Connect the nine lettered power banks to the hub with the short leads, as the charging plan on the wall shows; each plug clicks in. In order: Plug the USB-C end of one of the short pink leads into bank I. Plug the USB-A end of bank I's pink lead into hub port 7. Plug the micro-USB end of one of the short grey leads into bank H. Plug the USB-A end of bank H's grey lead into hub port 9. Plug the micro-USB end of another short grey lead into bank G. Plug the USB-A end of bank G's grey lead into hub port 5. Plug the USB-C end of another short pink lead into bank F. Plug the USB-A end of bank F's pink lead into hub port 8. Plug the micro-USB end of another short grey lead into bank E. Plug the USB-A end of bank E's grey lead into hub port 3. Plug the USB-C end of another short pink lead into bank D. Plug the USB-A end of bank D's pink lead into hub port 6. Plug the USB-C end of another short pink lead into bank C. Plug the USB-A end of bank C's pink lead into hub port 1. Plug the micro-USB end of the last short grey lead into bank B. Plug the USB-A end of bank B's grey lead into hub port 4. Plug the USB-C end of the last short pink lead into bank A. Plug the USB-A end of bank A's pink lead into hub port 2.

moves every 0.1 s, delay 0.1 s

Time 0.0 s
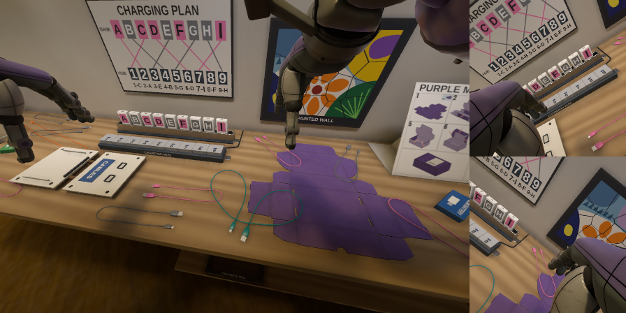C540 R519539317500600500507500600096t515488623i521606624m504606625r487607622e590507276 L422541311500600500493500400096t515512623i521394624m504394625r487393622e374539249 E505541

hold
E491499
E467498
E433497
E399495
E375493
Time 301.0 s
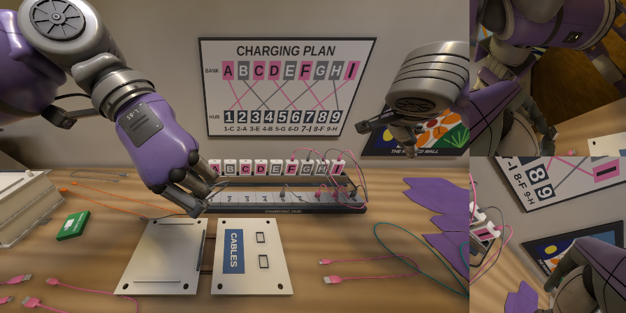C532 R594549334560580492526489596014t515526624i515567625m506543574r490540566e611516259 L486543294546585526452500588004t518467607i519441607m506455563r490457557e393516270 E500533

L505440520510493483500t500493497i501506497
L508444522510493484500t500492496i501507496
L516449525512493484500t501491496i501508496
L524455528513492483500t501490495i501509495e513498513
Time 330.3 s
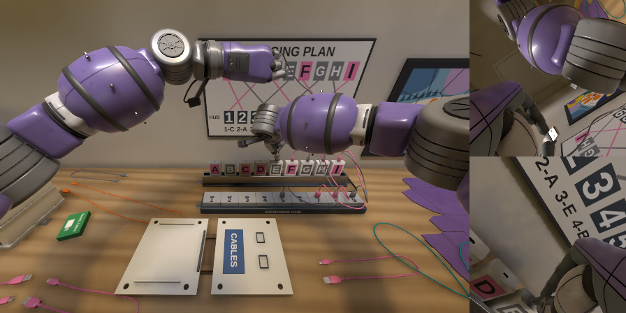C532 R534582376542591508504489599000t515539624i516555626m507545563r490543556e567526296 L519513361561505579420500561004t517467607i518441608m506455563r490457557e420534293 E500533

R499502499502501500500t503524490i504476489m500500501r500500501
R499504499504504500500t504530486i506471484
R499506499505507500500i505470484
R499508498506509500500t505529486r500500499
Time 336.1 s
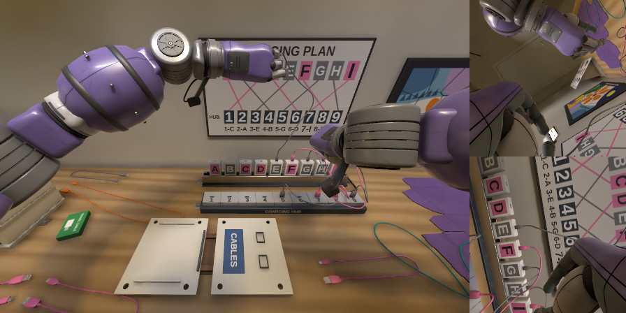C532 R559559335558574535460488591012t515528625i515566626m506543574r490540566e608517263 L519512361561505579421500561004t517467607i518441608m506455565r490458558e420534293 E500533

R502491490497476517500
R501491491497475518500
R501491491496475518500
R500490492496475519500
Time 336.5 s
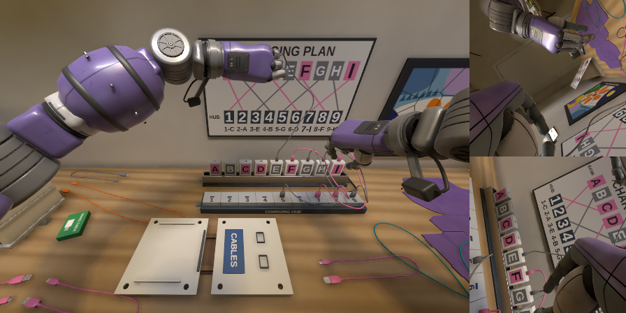C532 R559556331526585546435480574012t515528625i515566626m506543574r490540566e620527244 L519513361561505579421500561004t517467607i518441608m506455565r490458558e420534293 E500533

R500491493497475519500
R501491493497475519500
R501492493497475518500
R500492494497475519500 L500501499
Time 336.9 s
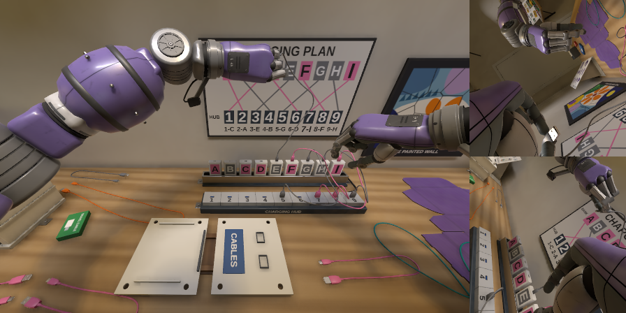C532 R557553327488589543420465549012t515528625i515566626m506543574r490540566e622532235 L519513361561505579421500561004t517467607i518441608m506455565r490458558e420534293 E500533

R500492495497476519500 L501507495499502499500
R500493495496477518500 L502513490498504499500
R499494496497480514500 L502516487497506499500
R499496498498486510500 L502516487497506499500
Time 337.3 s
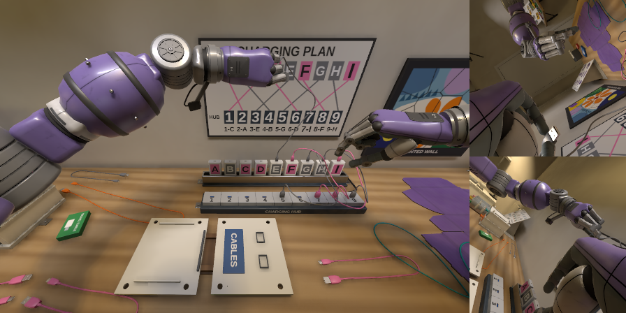C532 R556549324453583529419446523012t515528625i515566626m506543574r490540566e622533238 L519515358563506578422501563004t517467607i518441608m506455565r490458558e419537293 E500533

R499497498498489508500 L503517487497506499500
R499497498498489508500e496512514 L503516486497505499500e496510498
R499497498499489508500e495520515 L504522483496507500500
R500499497498489508500 L505530476495510499500
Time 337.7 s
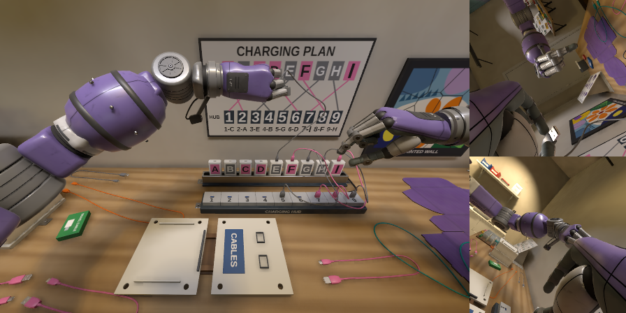C532 R555547322438577517424436510012t515528625i515566626m506543574r490540566e620534244 L521522353569508572427505569004t517467607i518441608m506455565r490458558e418542292 E500533

R498498498499492506500e495518512 L506536471494512498500
R495499499499496503500 L506539469494512498500
R490501500 L506538469494512498500t501495497
R485500500e498506504 L507540468493513498500t501494497i501505498m500500499r500499499e501529492
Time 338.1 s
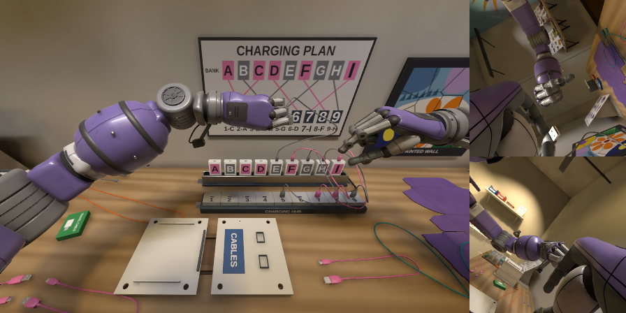C532 R554546321430571509429430503012t515528625i515566626m506543574r490540566e618541249 L523535341579512561438512578004t517467607i518441608m506455565r490458558e416553289 E500533

R482500500e497509505 L507539469493513498500t501496497i501504498e505531491
R481500500e497509505 L507538470493512499500t501496498m501500500e508534490
R481500500e497508506 L506532474495510499500m500500501r500500501e508530490
R481500500e496509506 L505525481496508499500r500501501e507522492
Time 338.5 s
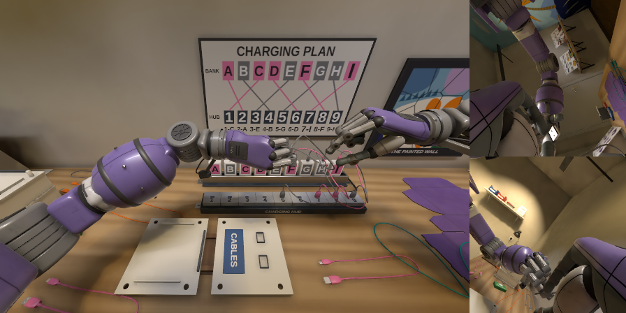C532 R547546321430571508429430503012t515528625i515566626m506543574r490540566e617544251 L527552328588515545453521586004t517467607i518441608m506455564r490457557e418567285 E500533

R484499500e496508506 L503515488497506499500e506514495
R488500500e497506505
R493500500e498505503
hold
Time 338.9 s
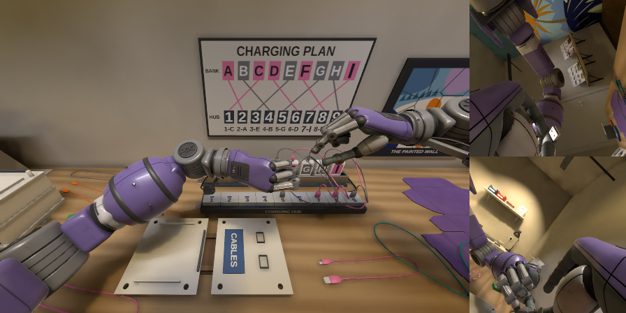C532 R540546321431571508429430503012t515528625i515566626m506543574r490540566e616547253 L528559322592515536461526588004t518467607i519441608m506455565r490458558e420573283 E500533

R499500500
hold
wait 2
R496504500500502499500t500501500i500499500
R491509501499504498500
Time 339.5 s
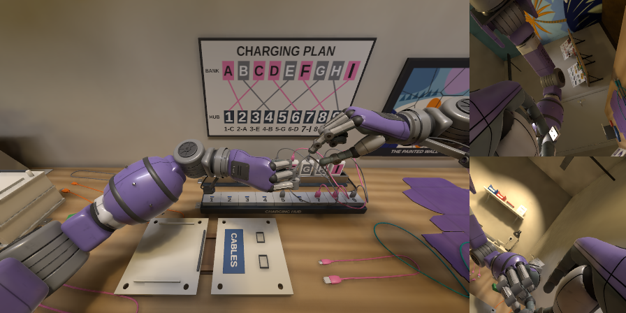C532 R539546321430571508429430503012t515528625i515566626m506543574r490540566e616548254 L528559322592515536461525588004t518467607i519441608m506455565r490458558e420573283 E500533

R485515501499506497500
R482518502499507497500
R483518502499506497500
R487515502
